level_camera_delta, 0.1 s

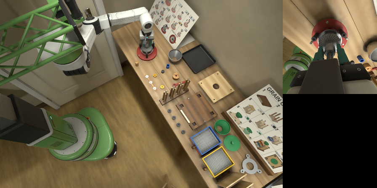R -6 1100 826, 0 100 0, 100 0 4, 42. Base. Camera 1203, -4 93 37, 100 4 0

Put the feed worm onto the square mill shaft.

R500500500500500500505 B500500500
